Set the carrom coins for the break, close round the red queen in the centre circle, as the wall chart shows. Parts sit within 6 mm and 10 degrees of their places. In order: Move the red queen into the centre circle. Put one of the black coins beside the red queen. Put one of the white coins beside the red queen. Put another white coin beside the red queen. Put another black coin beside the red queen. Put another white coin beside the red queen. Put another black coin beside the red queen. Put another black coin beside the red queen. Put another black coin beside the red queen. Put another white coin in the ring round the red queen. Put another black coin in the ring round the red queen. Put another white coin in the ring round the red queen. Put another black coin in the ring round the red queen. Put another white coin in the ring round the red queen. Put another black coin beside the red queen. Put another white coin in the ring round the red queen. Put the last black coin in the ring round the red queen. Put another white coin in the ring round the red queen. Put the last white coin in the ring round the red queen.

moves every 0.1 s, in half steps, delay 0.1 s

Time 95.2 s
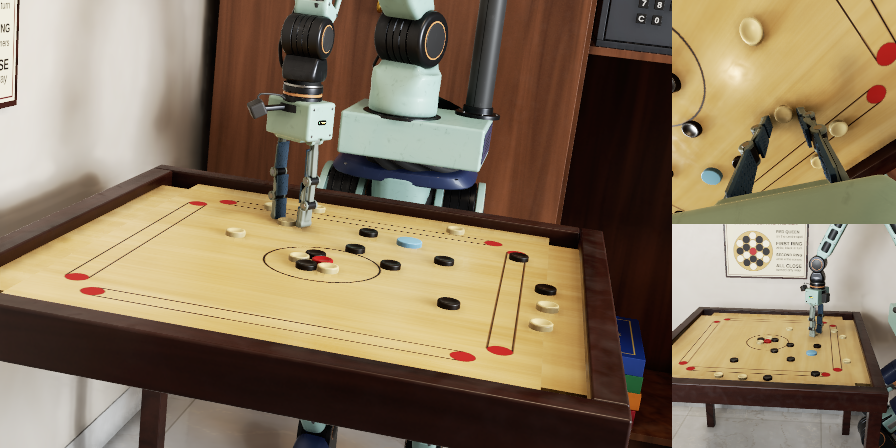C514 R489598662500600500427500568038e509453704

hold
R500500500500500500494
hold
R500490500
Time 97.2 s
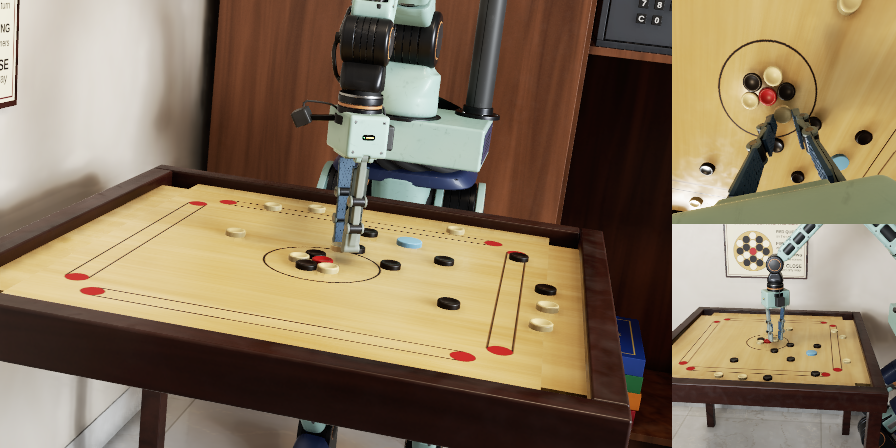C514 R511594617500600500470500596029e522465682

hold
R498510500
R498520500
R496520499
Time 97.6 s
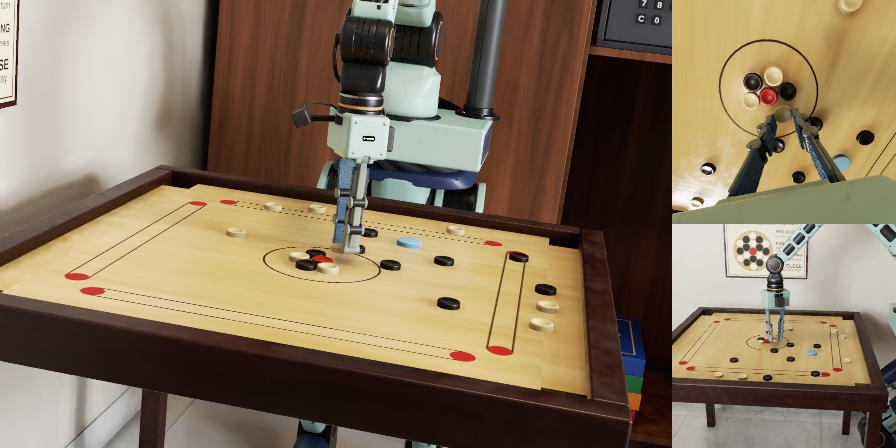C514 R510595617501600500470500596029e522466681

R494514499500500502500
hold
R498502498500500500517
hold
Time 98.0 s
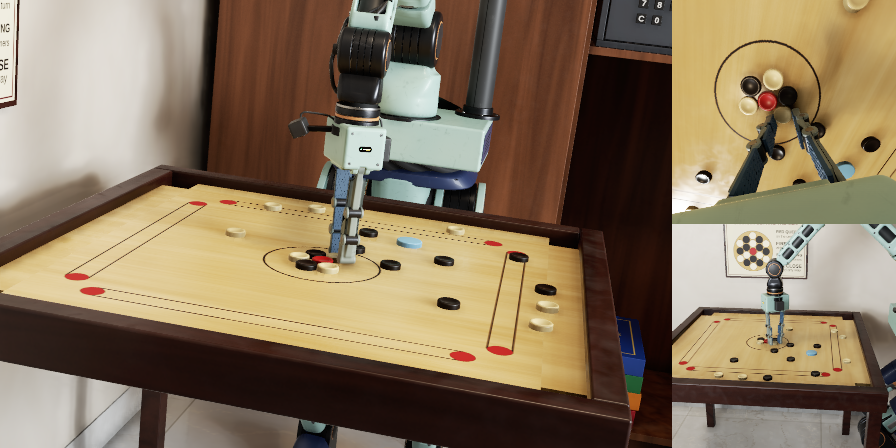C514 R510598617500600500470500596029e522467680

hold
hold
hold
hold
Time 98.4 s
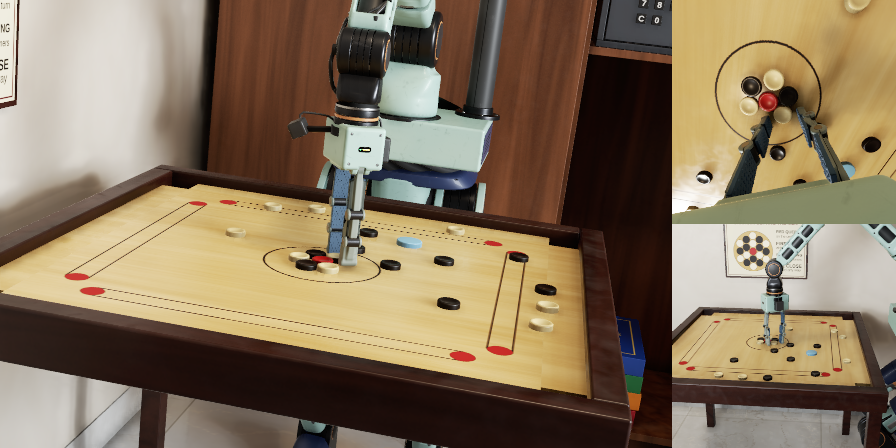C514 R509598616500600500470500596046e521468679

R500498500
R500484502
R506468501500502500500
R531466497500512500500
R560476493500522500500
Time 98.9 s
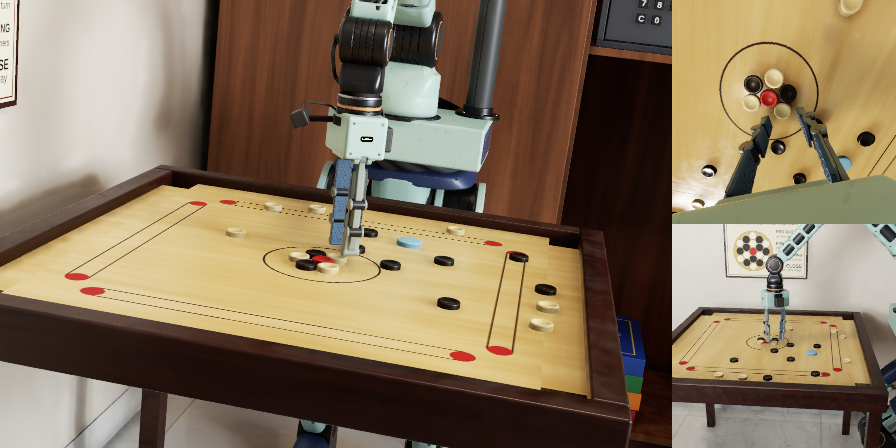C514 R510593616500600500472500596046e522466681

R574486493500528500500
R572494493502528500500
R556500494500522500500
R535502495500514500500
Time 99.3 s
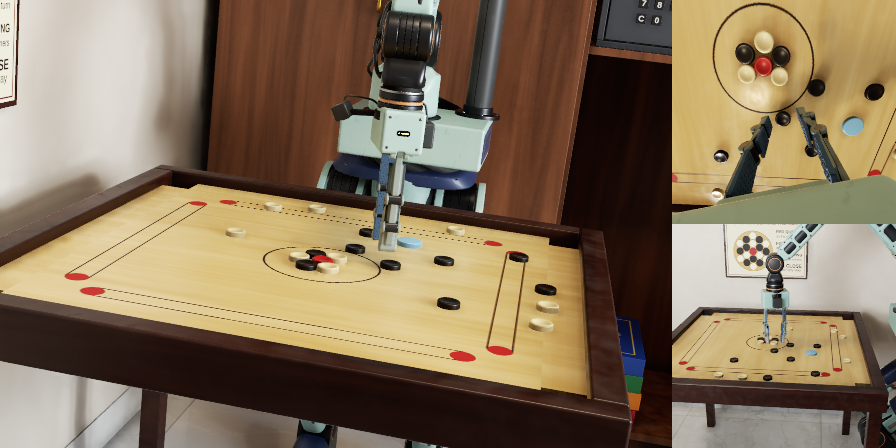C514 R527591615500600500494500600046e533464682

hold
R504502499
hold
R500500500500500500500
R500502500
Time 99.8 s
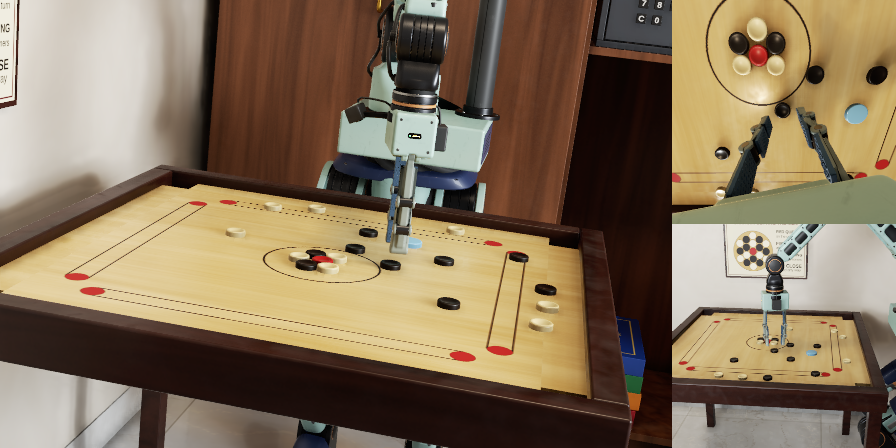C514 R529591614500600500496500600046e534464681

R502514498
R504526499
R502528498
R500522500
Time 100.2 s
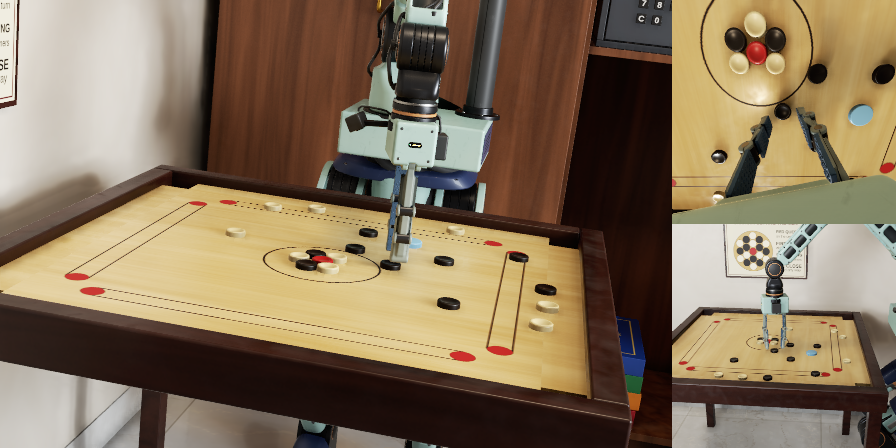C514 R529595614500600500496500600046e534466679

R500516500
R500510500
R500504500
hold
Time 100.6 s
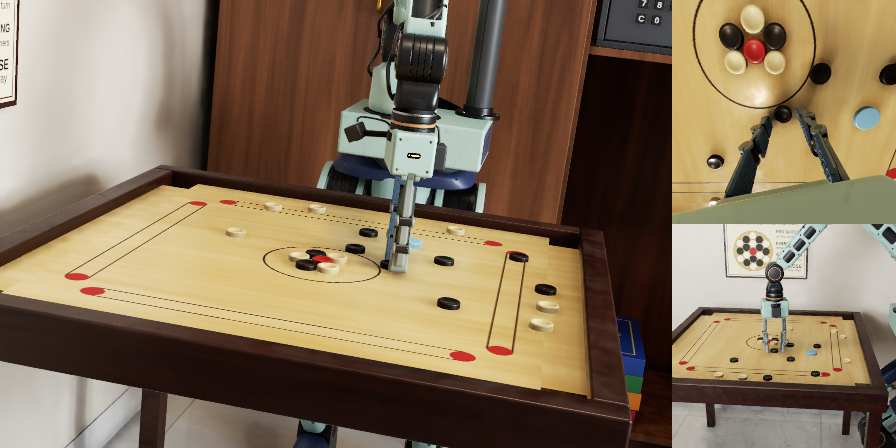C514 R529598614500600500496500600046e534467678

R500500500500500500480
hold
hold
hold
hold
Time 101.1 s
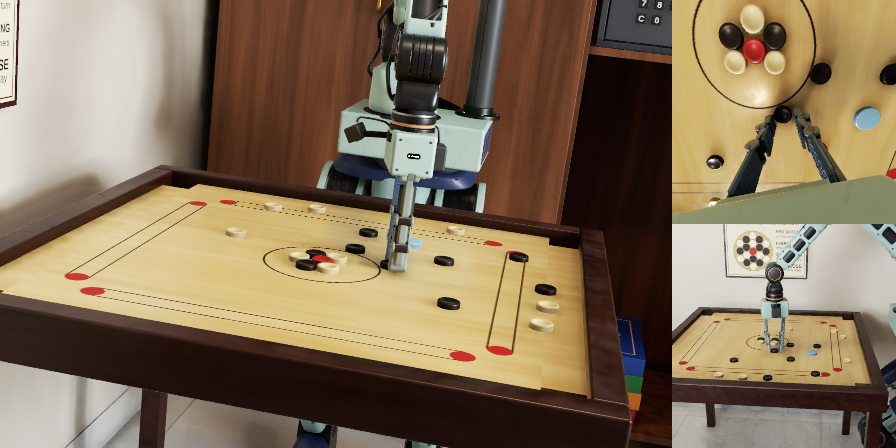C514 R529598614500600500496500600029e534467678

R500500500500500500495
R500500500500500500495
hold
R500498500
R500484500
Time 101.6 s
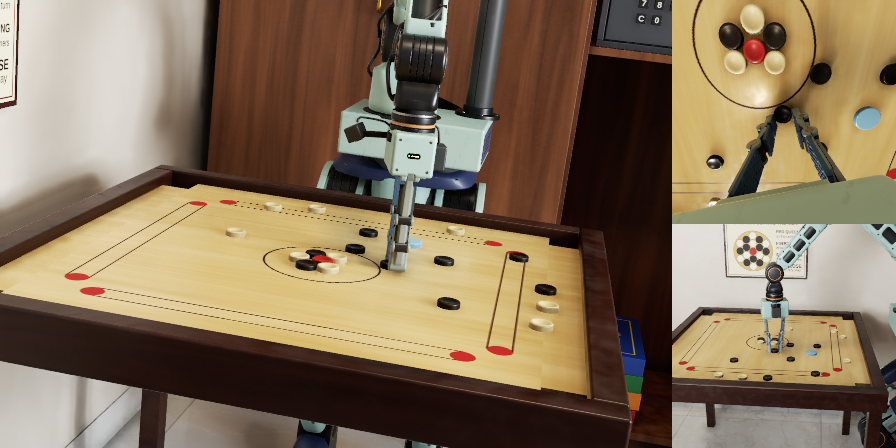C514 R529598614500600500496500600029e534467678

R496472499500502500500e490486513
R475474490500512500500e485494508
R455486479500522500500
R443496475500528498500
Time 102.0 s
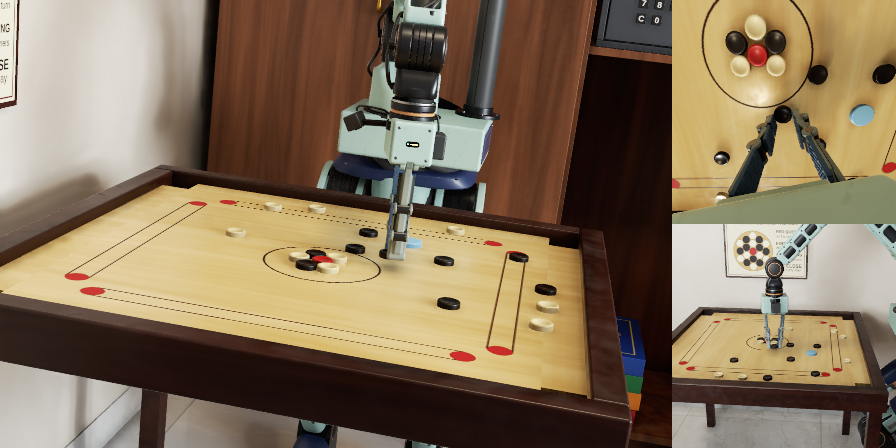C514 R526593613500600500502500600029e532466679

R441502475500530500500
R455506479498524500500
R474508488498514500500
R488504496
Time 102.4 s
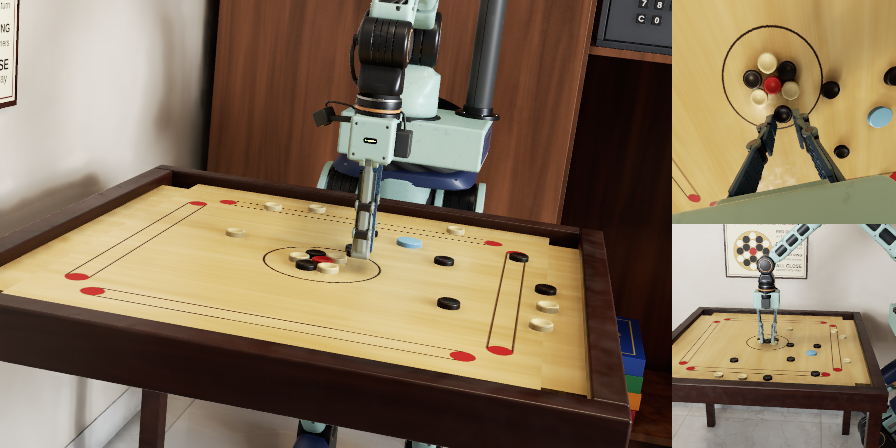C514 R515594608501600500521500598029e528470676

R496500499
hold
hold
R500512498502500502500
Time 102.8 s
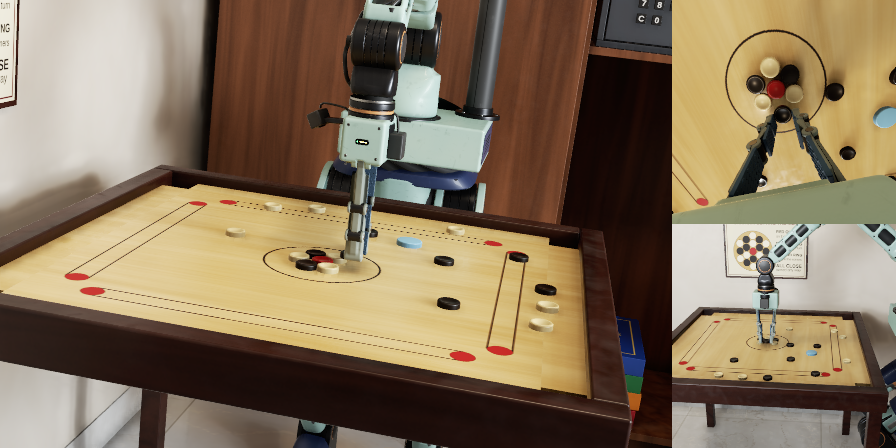C514 R514594608500600499522501597029e528470676

R503522496
R502520498
R500510500
R500506500
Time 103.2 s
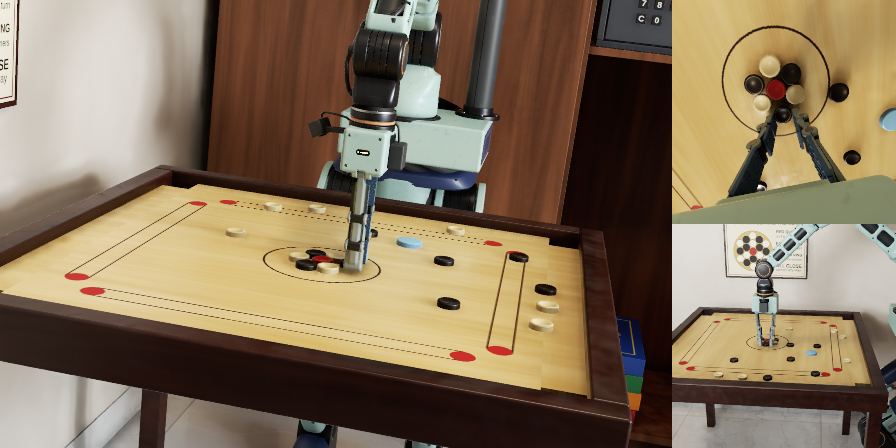C514 R514597607499600500522500597029e529472674

R500504498500500500511
hold
hold
hold
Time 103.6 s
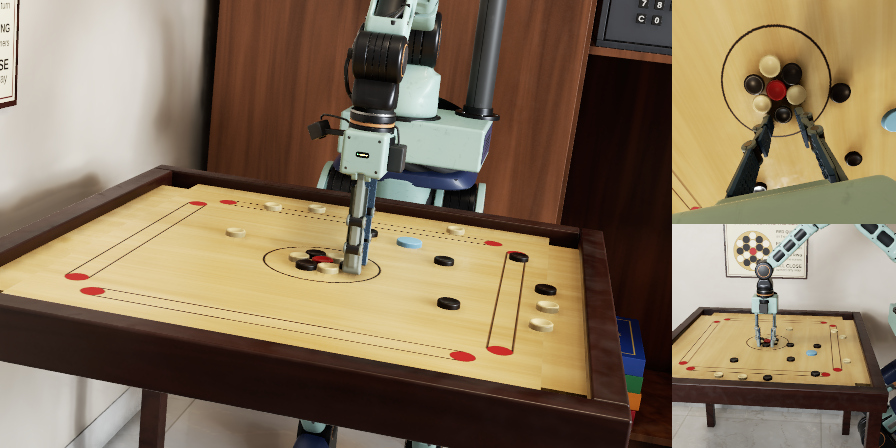C514 R514598607499600500522500597040e529473674

R504500501
R521500497
R538500492
R530500492
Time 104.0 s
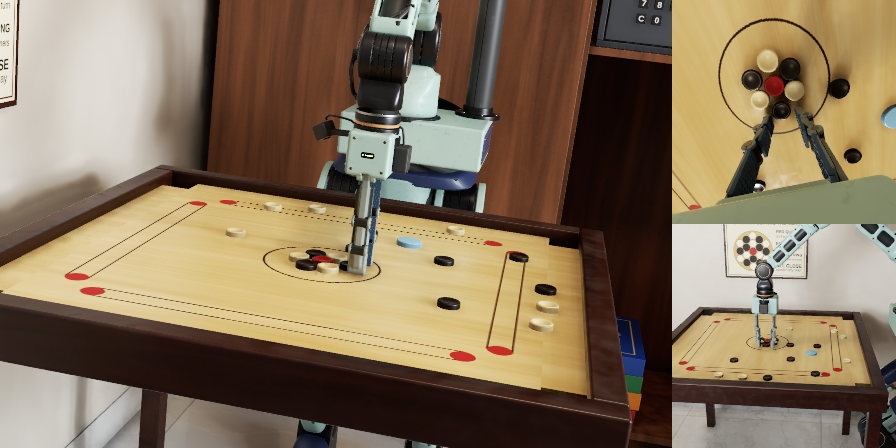C514 R519598606499600500522500597040e531473674

hold
hold
R500500500500500500478
hold
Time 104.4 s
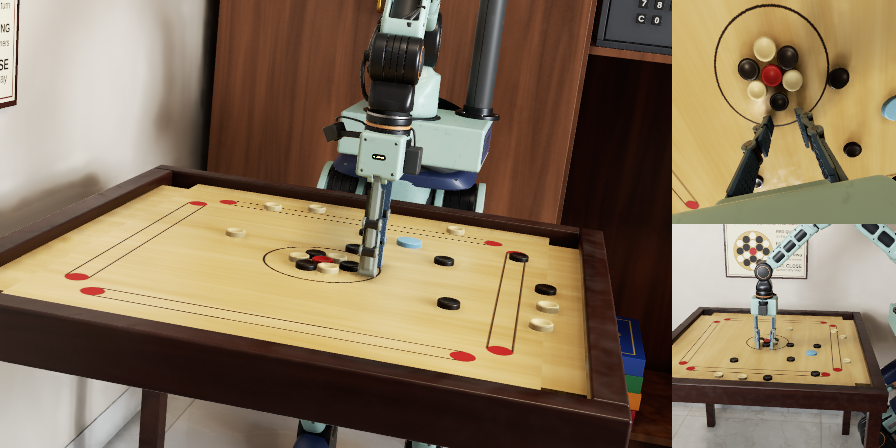C514 R520598606499600500523500597039e532473673

hold
hold
hold
hold
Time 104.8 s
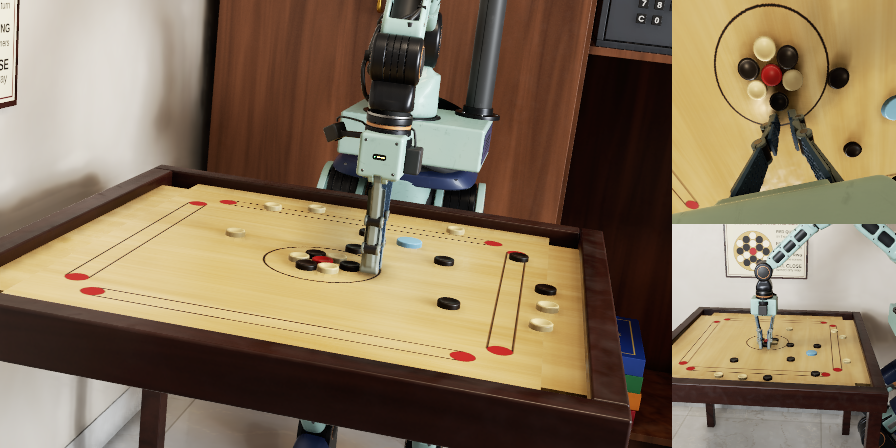C514 R520598606499600500522500597018e532473673

hold
R494500501
R490502502
R487502504
R487502504
R490500502
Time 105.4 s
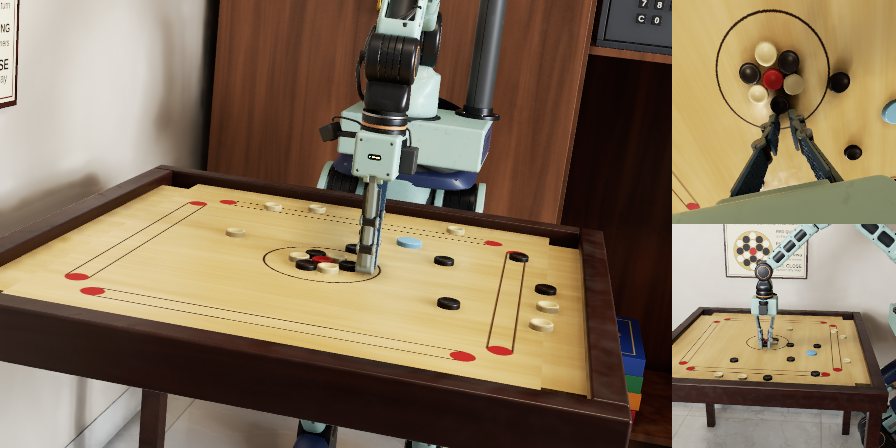C514 R518598606499600500523500597018e530473674

R494500501
hold
R498496500
R504482499
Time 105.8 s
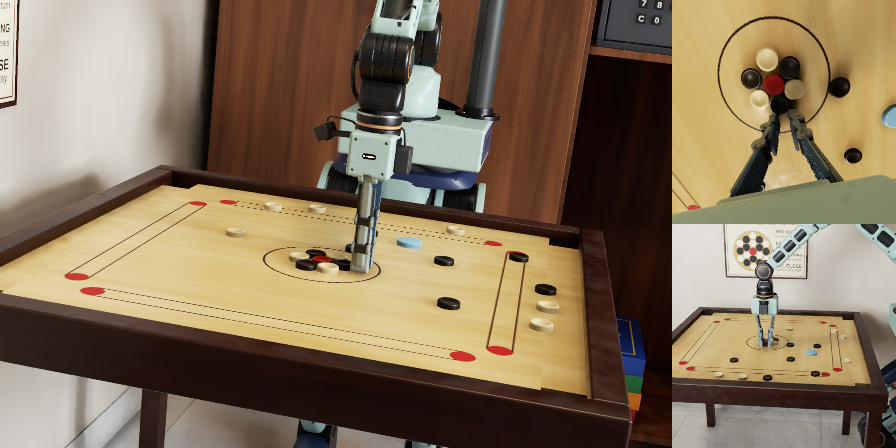C514 R516598607499600500522500597018e530473674

R512470500500498500528
R529470511500494500500
R547476525500490500500
R567480541500486500500
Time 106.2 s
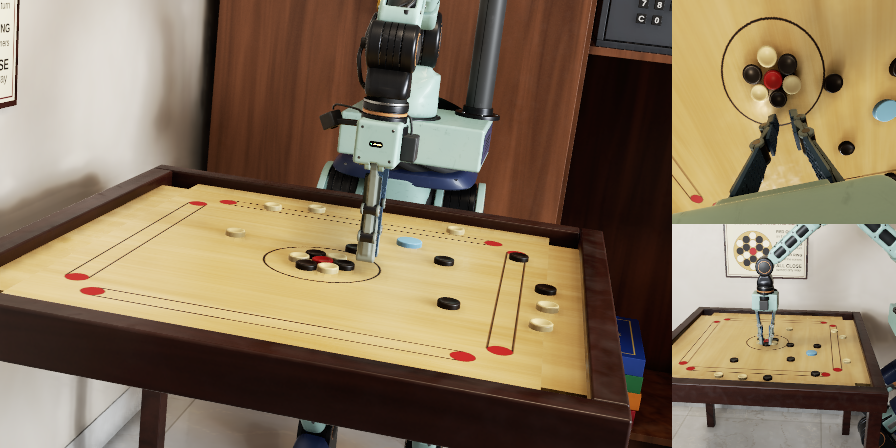C514 R521593608499600500519500598033e533468678

R579482551502482500500
R585488554502480500500
R585496554500480498500
R574504546500484498500
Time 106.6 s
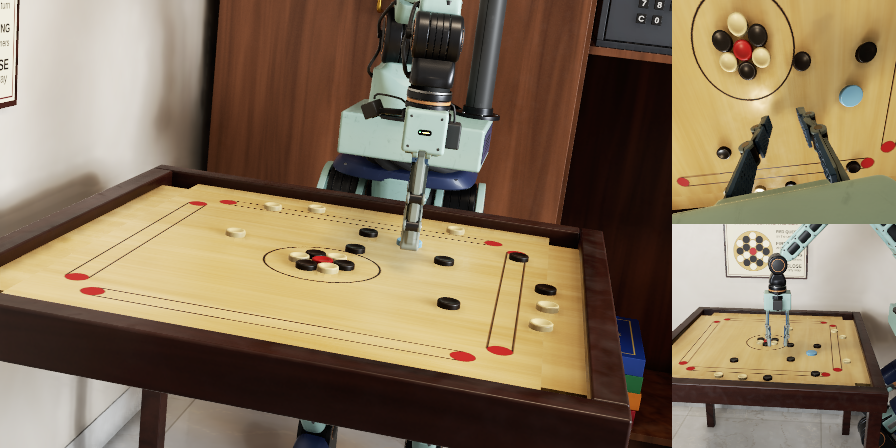C514 R538589619499600500506500600046e540460686

R559508538502488500500
R537508524502492500500
R522506514500494498500
R509502505
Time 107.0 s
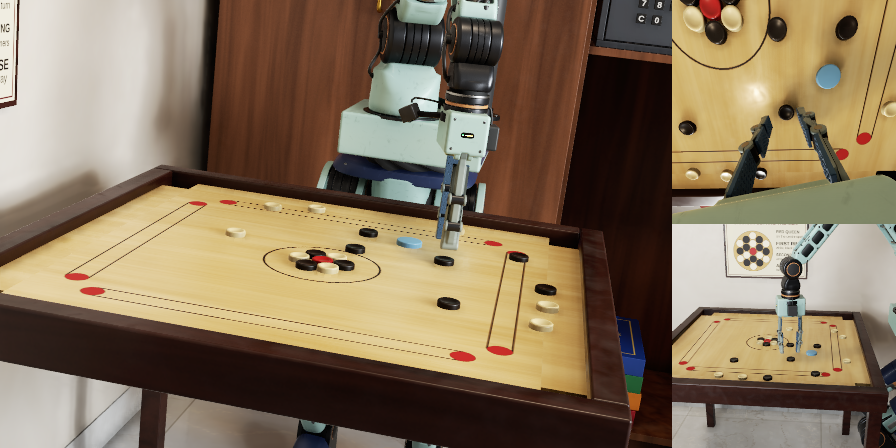C514 R549591626499600500498500600046e544459688

hold
hold
hold
R500514500
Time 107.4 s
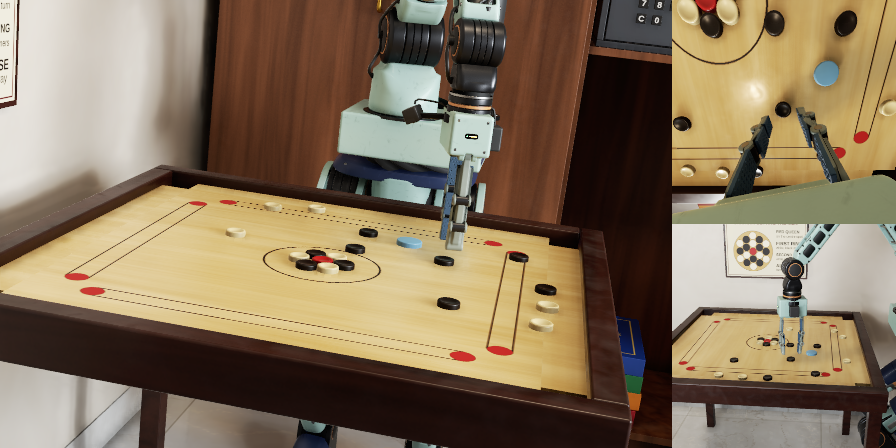C514 R550591626500600500497500600046e544458688

R500528500
R500530500
R500522500
R500516500
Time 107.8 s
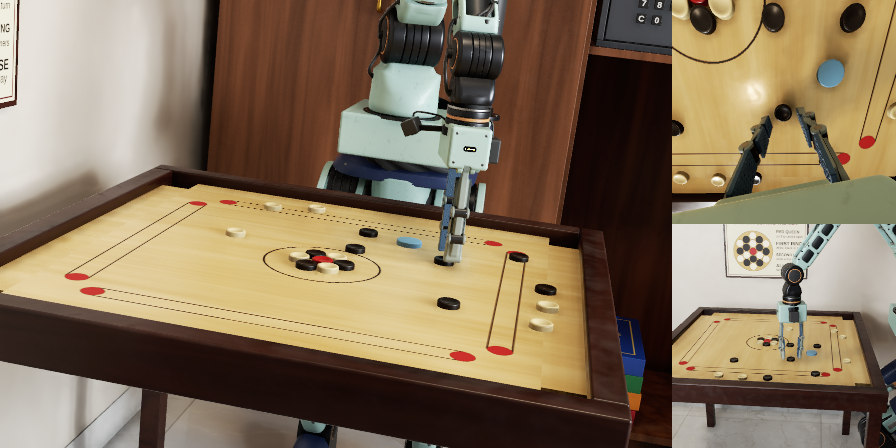C514 R550596626500600500497500600046e544461686

R500510500
R500504500
hold
hold
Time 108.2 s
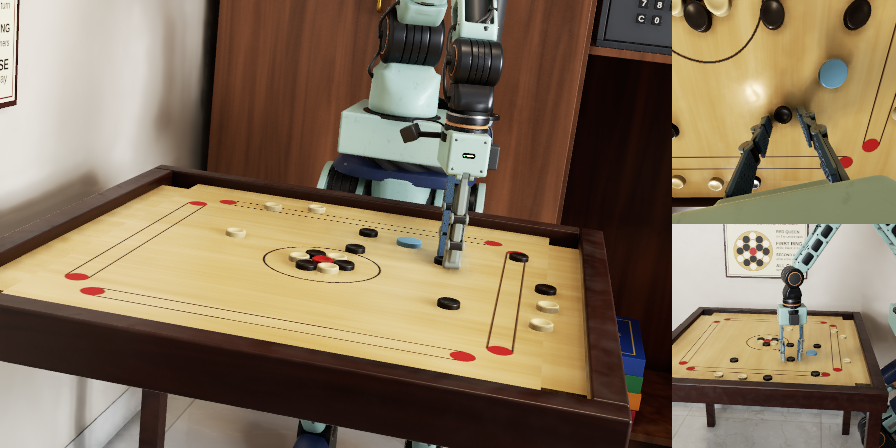C514 R550598626500600500497500600046e545462684

R500500500500500500480
hold
hold
hold
hold
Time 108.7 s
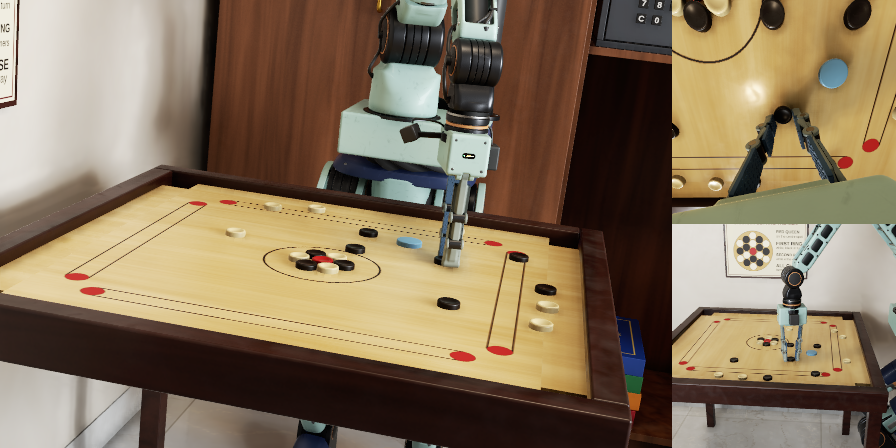C514 R550598626500600500497500600030e545462684

R500500500500500500493
R500492500
R500476500
R490470496500496500500
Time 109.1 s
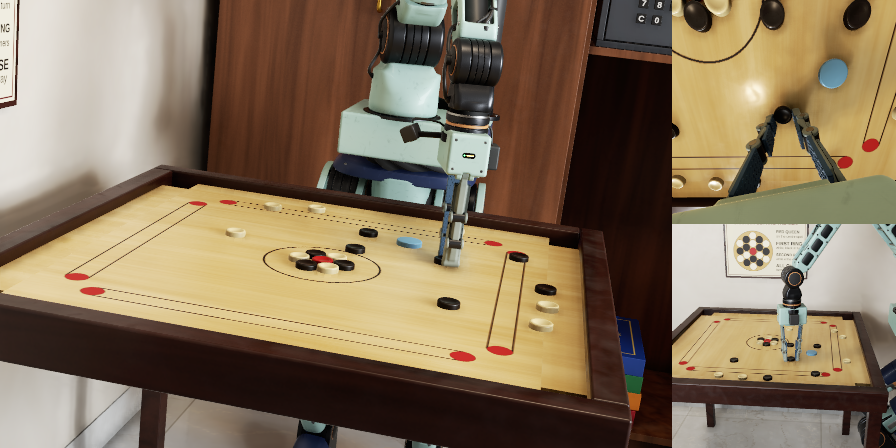C514 R550597626500600500497500600030e545461686

R471478489500492500500
R447486480502488500500
R427488472500484500500e453506489
R416494469500480500500
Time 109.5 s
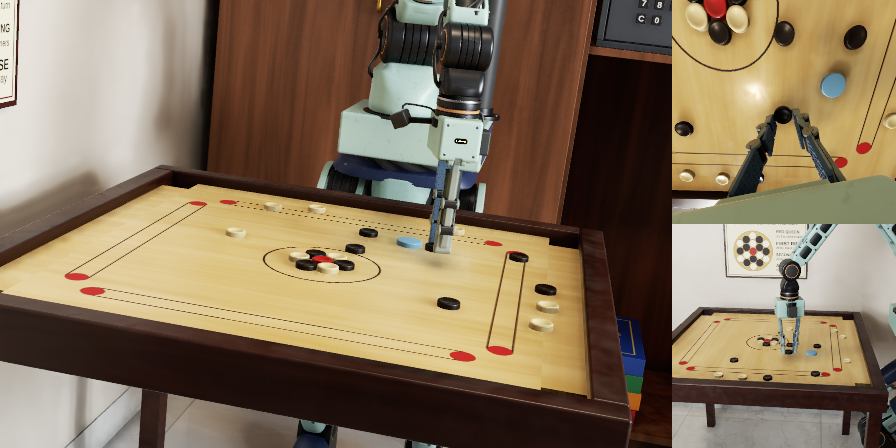C514 R542592623500600501489499599030e538460685

R416500469500480500500
R421506472500482502500
R435510476498484502500
R454512483498488500500
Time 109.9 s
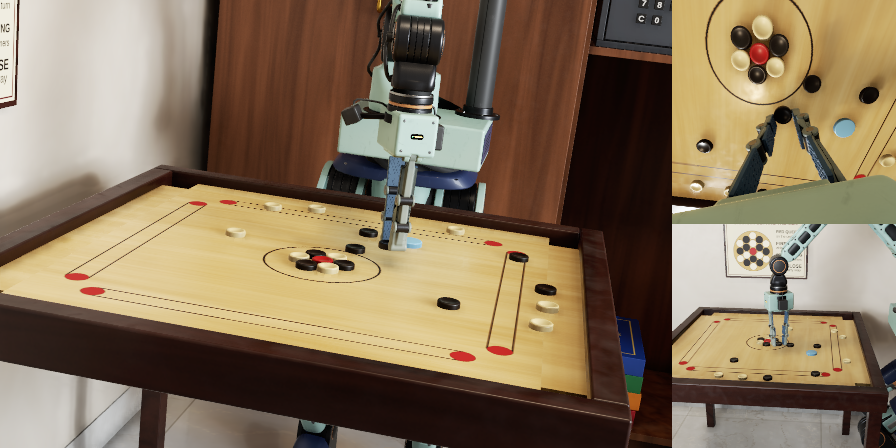C514 R524592617500600501475499597030e528464682

R471508489500494500500
R485504494
R494502497500498502500
hold
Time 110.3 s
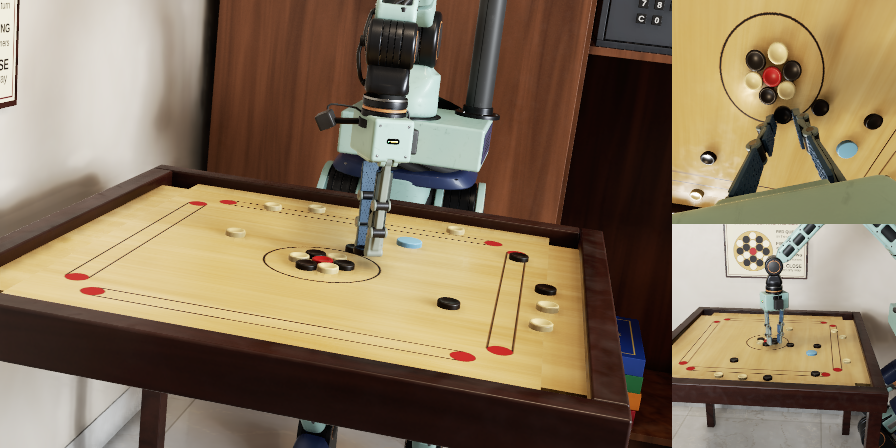C514 R519594615500600500471500596030e526466680

hold
R502510500
R500520500500500498500
R498520500
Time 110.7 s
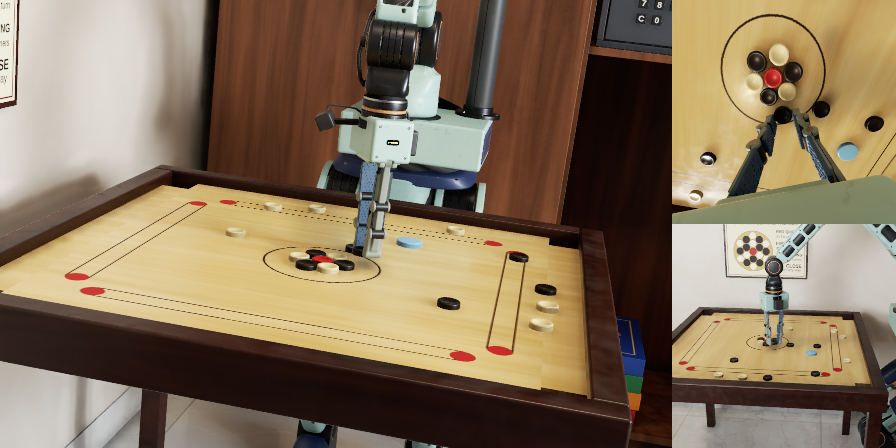C514 R519595615499600500470500595030e526467679

R494512497
R496506497
R496504499498500500516
hold
